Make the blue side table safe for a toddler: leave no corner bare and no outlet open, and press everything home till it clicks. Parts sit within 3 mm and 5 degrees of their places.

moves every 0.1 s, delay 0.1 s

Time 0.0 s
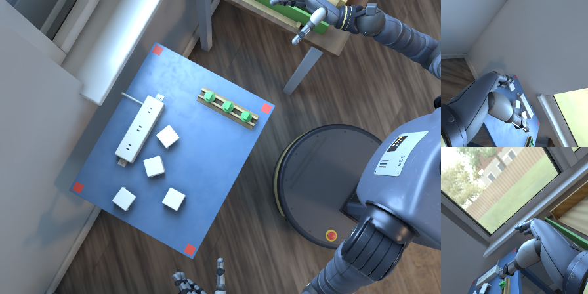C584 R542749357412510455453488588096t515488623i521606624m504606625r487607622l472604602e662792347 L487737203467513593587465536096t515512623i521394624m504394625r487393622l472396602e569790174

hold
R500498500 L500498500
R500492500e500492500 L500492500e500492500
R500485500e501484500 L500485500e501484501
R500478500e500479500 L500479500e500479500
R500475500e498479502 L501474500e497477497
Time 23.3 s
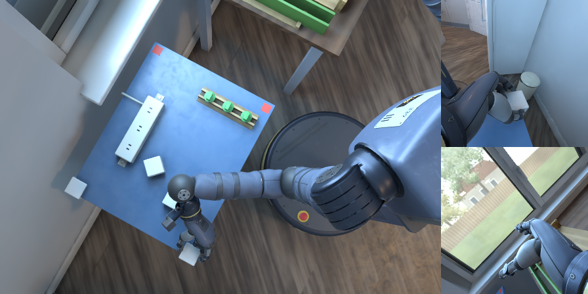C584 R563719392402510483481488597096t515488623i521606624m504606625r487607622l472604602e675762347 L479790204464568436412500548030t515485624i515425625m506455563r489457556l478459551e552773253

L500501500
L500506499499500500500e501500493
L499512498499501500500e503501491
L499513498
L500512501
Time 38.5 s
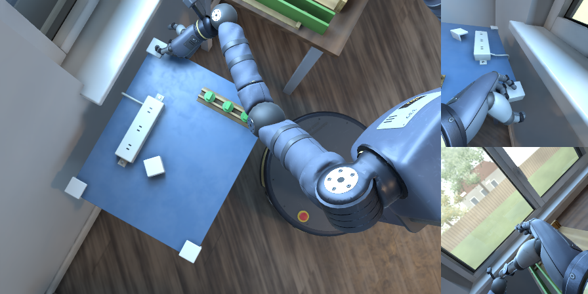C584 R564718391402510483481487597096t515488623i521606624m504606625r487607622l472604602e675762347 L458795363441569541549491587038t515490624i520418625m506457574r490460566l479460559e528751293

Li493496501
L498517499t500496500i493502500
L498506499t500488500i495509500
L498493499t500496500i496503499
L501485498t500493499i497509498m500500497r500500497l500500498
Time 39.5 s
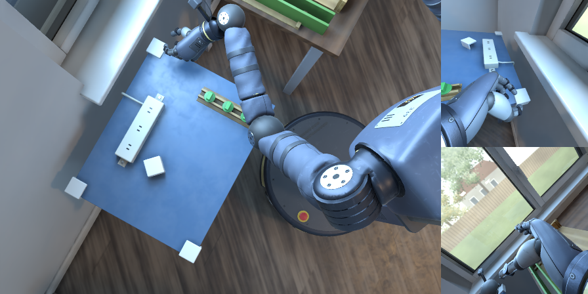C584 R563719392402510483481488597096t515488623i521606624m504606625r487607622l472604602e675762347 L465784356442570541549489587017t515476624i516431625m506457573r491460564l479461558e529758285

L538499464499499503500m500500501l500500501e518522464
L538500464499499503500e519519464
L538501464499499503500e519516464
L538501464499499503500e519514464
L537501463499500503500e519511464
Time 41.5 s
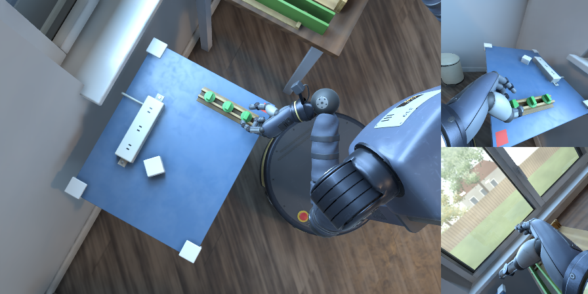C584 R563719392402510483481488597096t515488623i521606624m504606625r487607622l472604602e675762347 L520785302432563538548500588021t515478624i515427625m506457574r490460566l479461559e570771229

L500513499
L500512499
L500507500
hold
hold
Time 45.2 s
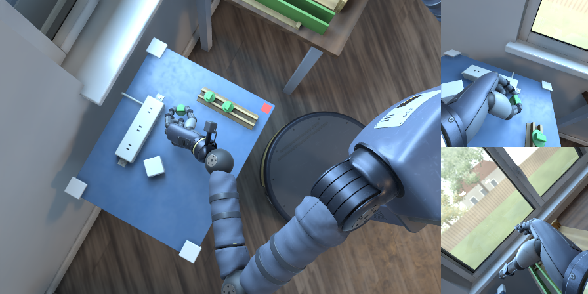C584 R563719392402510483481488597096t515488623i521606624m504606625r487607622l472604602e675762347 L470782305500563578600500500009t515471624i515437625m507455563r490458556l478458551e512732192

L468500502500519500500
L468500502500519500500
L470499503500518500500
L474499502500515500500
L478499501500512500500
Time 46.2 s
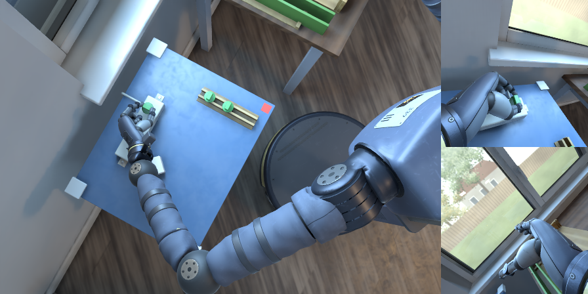C584 R563719392402510483481488597096t515488623i521606624m504606625r487607622l472604602e675762347 L447782307537563569588500452009t515471624i515437625m507455563r490458556l478458551e489711206

hold
hold
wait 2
L501502500500501500500
L502504499
L501506499500501500500
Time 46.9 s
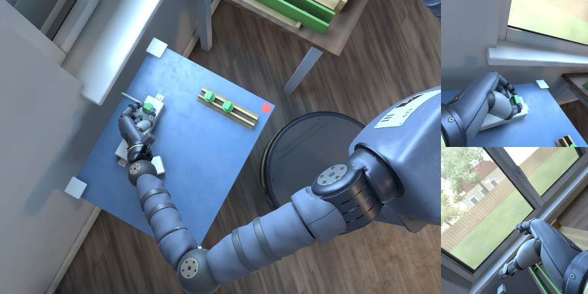C584 R563719392402510483481488597096t515488623i521606624m504606625r487607622l472604602e675762347 L447783307538563568587500451009t515471624i515437625m507455563r490458556l478458551e489712207

L500507500
L500508500
L500507500
L500505500
L501504500
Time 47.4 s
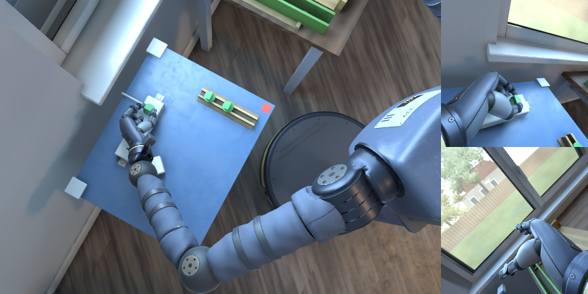C584 R563719392402510483481488597096t515488623i521606624m504606625r487607622l472604602e675762347 L448786307538562568587500451009t517471624i515437625m507455563r490458556l478458551e489714208

hold
hold
L500509499
L501513499
L501506499
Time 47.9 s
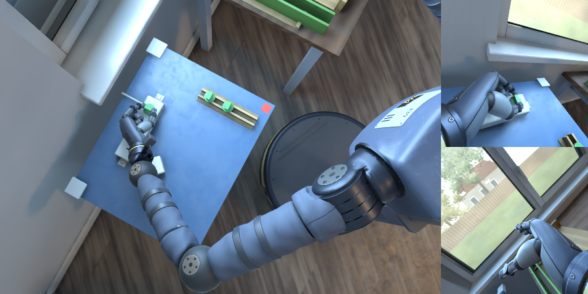C584 R563719392402510483481488597096t515488623i521606624m504606625r487607622l472604602e675762347 L447787306538563568587501451009t518470624i515437625m507455563r490458556l478458551e490715208

L500495500t499488497i502512497r500499500
L501493500t500496499i501504499
Lt501501500i500499500r500501500
Lt502502500i500498500r500501500
Lt502503500i500497500
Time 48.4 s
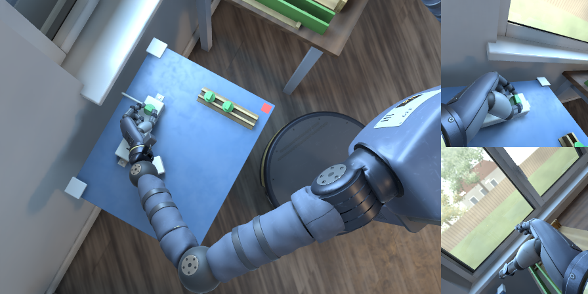C584 R563719392402511483481488597096t515488623i521606624m504606625r487607622l472604602e675762347 L448787306538563568587500451012t516472624i515435625m507455563r490458556l478458551e490715208

Lt501504500i500497500
Li500497500m500500501r500500501l500500501
Lt499503500i500497500m500501505r500500503l500501503
Lt498502500m500502507r500501504l501503504
Lt498501500m500501507r500501507l500501504
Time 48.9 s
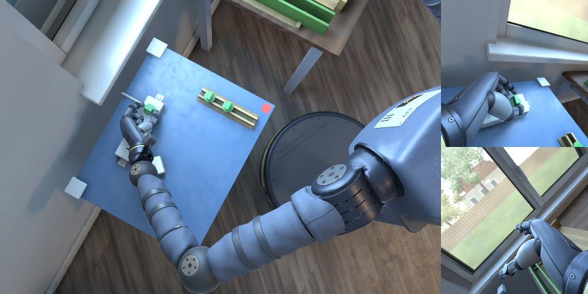C584 R563719392402510483481488597096t515488623i521606624m504606625r487607622l472604602e675762347 L448786306538563568587500451018t517476624i515431625m507456566r490458558l478459553e489714208

L500499500t499504500i500496500m500500506
L500494500t499512500i500488500m500500502r500500504l500500502
L500488500t500512500i500488500m500500502l501500502
L501486499499502500500t500509500m500499502r500500502
L503489497498503500500l500500502
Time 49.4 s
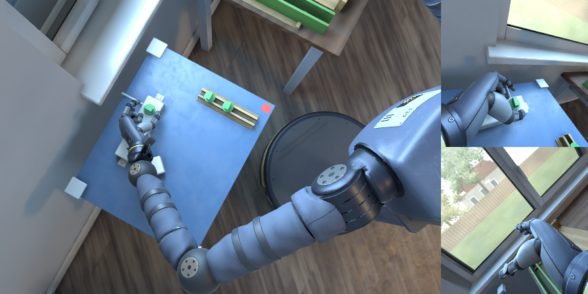C584 R563719392402510483481488597096t515488623i521606624m504606625r487607622l472604602e675762347 L448783306539563568587500450035t515487624i515419625m507457573r491459565l478460557e489712207

L505493495497506501500
L507498493495509501500
L508500492494509500500l501501501
L508500492494509500500
L509500492495510500500
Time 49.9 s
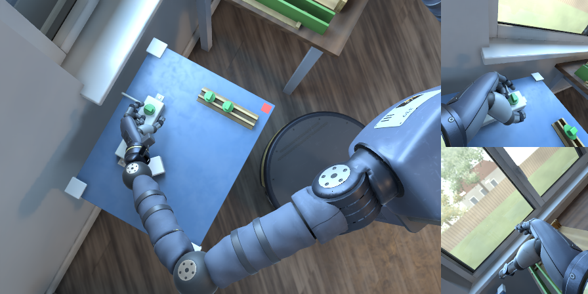C584 R563719392402510483481488597096t515488623i521606624m504606625r487607622l472604602e675762347 L451781303546568557580496440038t515490624i515417625m507456574r490459566l479461559e488706207

L508500492495509501500
L505502495496506501500
L502505498498503500500
L500509499
L500513499
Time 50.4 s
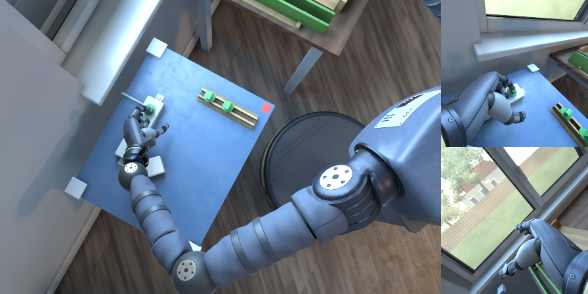C584 R563719392402510483481488597096t515488623i521606624m504606625r487607622l472604602e675762347 L454782300552572547572493431038t515490624i515417625m507456574r491459566l479461559e487705207

L500516498i499499500
L500519498i497497500
L500522498i497495500
L501525497
L501526497i495492500
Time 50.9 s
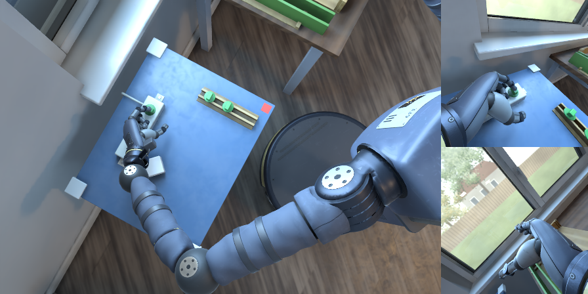C584 R564718392402510483481487597096t515488623i521606624m504606625r487607622l472604602e675762347 L453785300550571549573496431036t515490624i520421625m507456574r491459566l479461559e487708208

L502524498i493492501
L503524497
Li490489501
Li489489500
Li488488499
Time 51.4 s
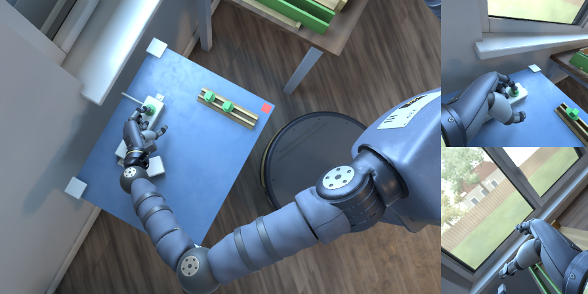C584 R564718391402510483481487597096t515488623i521606624m504606625r487607622l472604602e675762347 L453786299549571551573499431036t515490624i521422626m507456574r491459566l479461559e488710209

L503522498t500495500i491498500
L503508498t500489500i494502500
L503495498t500494500i495503500
L505494498496496497500t500496500
L509496499498492498500t500497500i499505499
L514497500499489499500i500503500
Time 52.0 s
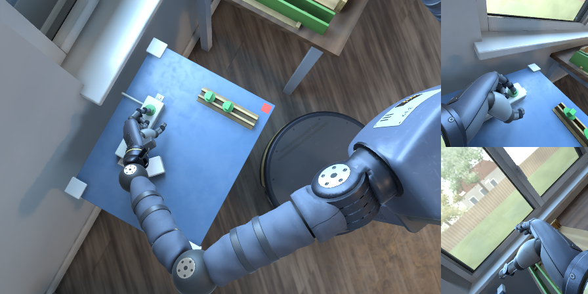C584 R562719392402511483481488597096t515488623i521606624m504606625r487607622l472604602e675762347 L454784300550572549574494433027t515482624i515424626m507456574r491459566l479461559e488706207

L515498501500487500500t500492499i501508499m500500498r500500498l500500499
L513500502500488500500t500486497i501514497m500500497r500500497l500500497
L511502502500490500500t500498500i500503500m500501500r499500500l500500501
L510501501501491500500t499505501i499495501m500500502
L511501501500491500500r500500502l500500502
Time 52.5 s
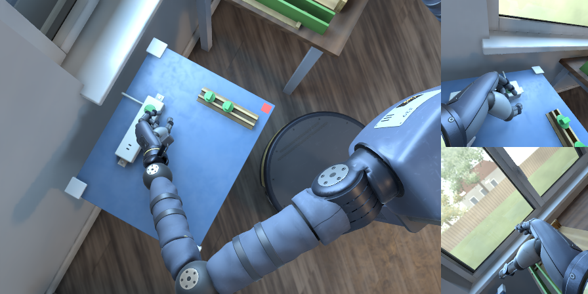C584 R563719392402510483481488597096t515488623i521606624m504606625r487607622l472604602e675762347 L460783300539571558586494449010t516471623i516435624m507456572r490460564l479461558e489701202

L513501501500489500500
L514501502501488500500t500501500
L516501502501486501500
L517500503501483501500
L519500503500482501500
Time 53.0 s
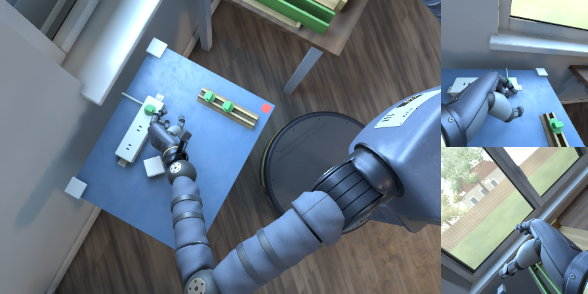C584 R563719392402510483481488597096t515488623i521606624m504606625r487607622l472604602e675762347 L467784302526571566595495469021t515478624i515428625m507456574r490460566l479461560e494706197

L520500503500482501500
L521500503501481501500
L521501503501481500500e518539500
L520501504500482500500e519542505
L520500505500482501500e523546509
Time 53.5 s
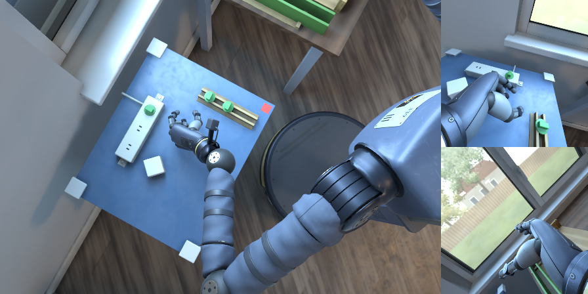C584 R563719392402511483481488597096t515488623i521606624m504606625r487607622l472604602e675762347 L477784303501570571600496503021t515478624i515428625m507456574r490460566l479461560e502721195

L520500505500482501500e527548513
L520501504500481501500e529547517
L520501504500481501500e530546522
L521501505500482501500e530543526
L520501505500482501500e530539529
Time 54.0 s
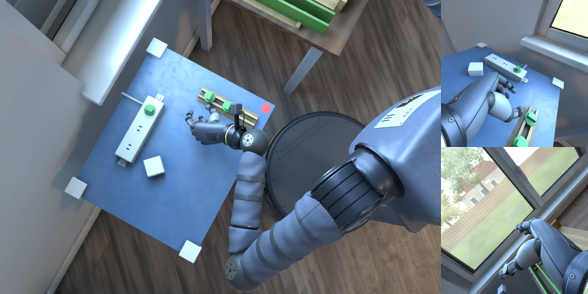C584 R563719392402510483481488597096t515488623i521606624m504606625r487607622l472604602e675762347 L486784305476570567593497536021t515478624i515428625m507456574r490460566l479461560e516746203

L520500505500481501500e530535532
L520500505500481501500e533532534
L520501505500482501500e540530535
L520501506500482501500e545527535
L519501506500481501500e546522537
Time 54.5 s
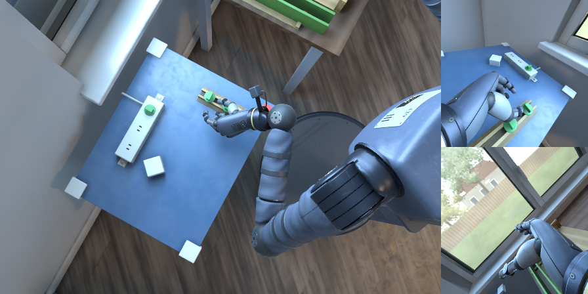C584 R563719392402511483481488597096t515488623i521606624m504606625r487607622l472604602e675762347 L496784307453569555575499566021t515478624i515428625m507456574r490460566l479461560e534765219

L518501505500482501500e544516535
L516501505500484501500e537510531
L514501504499487501500e527506525
L510502503499491501500e519503517
L506503501500495500500e514502509
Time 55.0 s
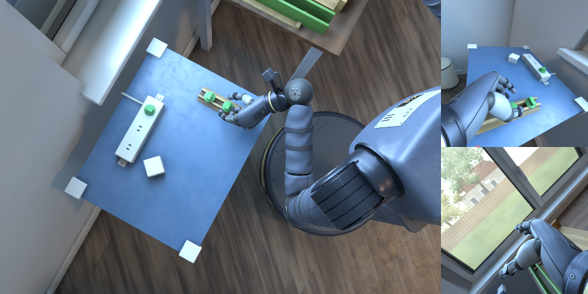C584 R563719392402510483481488597096t515488623i521606624m504606625r487607622l472604602e675762347 L505784309438568538552500585021t515478624i515428625m507456574r490460566l479461560e555773237

L502502500e507501503
hold
hold
hold
hold
L500506500
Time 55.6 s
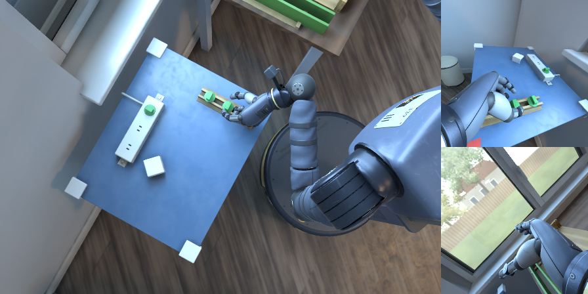C584 R563719392402510483481488597096t515488623i521606624m504606625r487607622l472604602e675762347 L507785310436568535548500588021t515478624i515428625m507456574r490460566l479461560e559773239

L500512500
L500514500
L500512500
L500507500
hold
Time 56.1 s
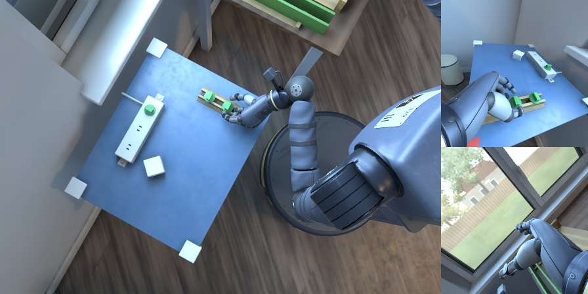C584 R563719392402510483481488597096t515488623i521606624m504606625r487607622l472604602e675762347 L507790310436568535548500588021t515478624i515428625m507456574r490460566l479461560e560773238

hold
Lt500496500i500504500
Lt500495500i500505500
Li500505500
Lt500496500i500505500
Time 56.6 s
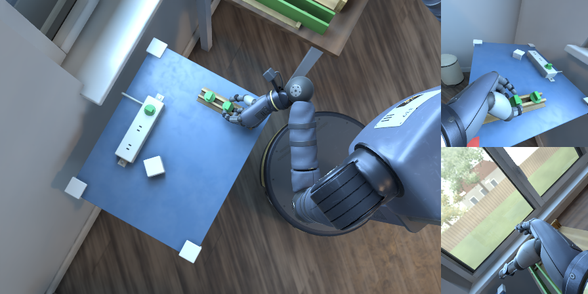C584 R563719392402510483481488597096t515488623i521606624m504606625r487607622l472604602e675762347 L507791310436568535548500588016t515475624i515432625m507456574r490460566l479461560e560773238

Lt500496500i500505500
Lt500496500i500505500
Lt500501500i500501500
Lt501494498i501507498m500500499r500500499l500500499
Lt501487497i502513496m500500497r500500497l501500498
Lt502482495i503517494l501500497
L500498500m500500497r500500497
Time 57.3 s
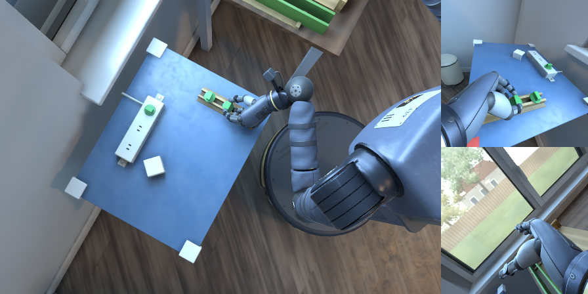C584 R563719392402510483481488597096t515488623i521606624m504606625r487607622l472604602e675762347 L507791310436568535548500588010t515471624i515437625m507456573r490460565l479461559e560773238

L500490500i503517495m500500497r500500497l501500497
L499481499500501500500m500500497
L492480497500505500500m500500497r500500497l500499498
L483483495500510501500t502483495m500500497r500500497l500500498e480497482
L476490493500515500500e478494471
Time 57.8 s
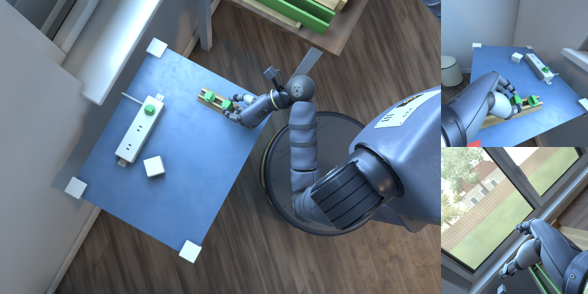C584 R563719392402510483481488597096t515488623i521606624m504606625r487607622l472604602e675762347 L505784309437569537551500586009t515471624i516437626m507456568r491460561l479461555e558773237

L472496491500518500500m500500497r499499497l500499498e486492465
L471499491500519500500e485490461
L472499491500519500500m500500497e475485460
L471499491500519500500
L470500491500519500500m500499498r500499499l500499499
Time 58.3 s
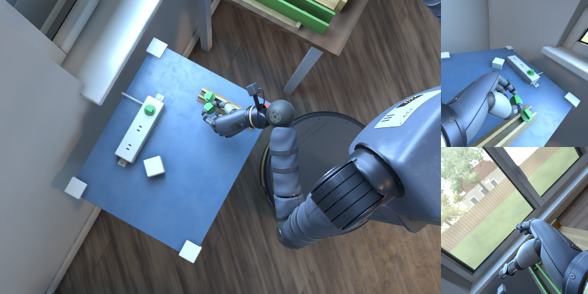C584 R563719392402510483481488597096t515488623i521606624m504606625r487607622l472604602e675762347 L492782306452569555575500566009t515471624i516437626m507456564r490459557l479460552e547768219

L470500491500519500500
L471499492500519500500e463465462
L471499492501519500500e462460465
L470500492500519500500e464457469
L470500492500519500500e466456475
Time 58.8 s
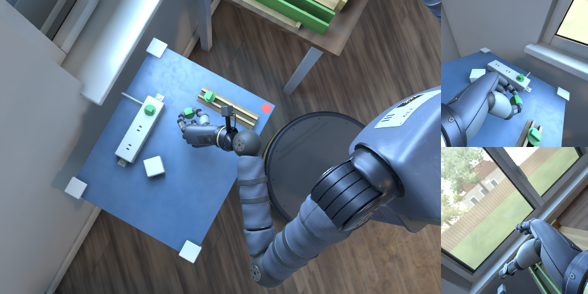C584 R563719392402510483481488597096t515488623i521606624m504606625r487607622l472604602e675762347 L476781302474568568594500535010t515471624i516437626m507455562r490458556l478459551e528751199

L470499492500519500500e467454480
L471500492500519500500e467453486
L470500493500519500500e468454493
L470500493500519500500e468455500
L470499493500519500500e468456506
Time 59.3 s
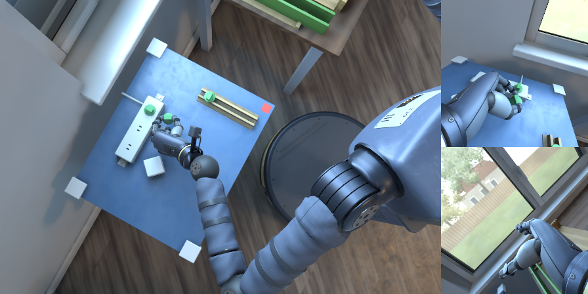C584 R563719392402510483481488597096t515488623i521606624m504606625r487607622l472604602e675762347 L461782298500569573600500500010t515471624i516437626m507455562r490458556l478459551e510727190

L471499494501519500500e469459512
L472499495501518500500
L475499495500516500500
L479499496500513500500
L482500496500511500500t503483495r500499499
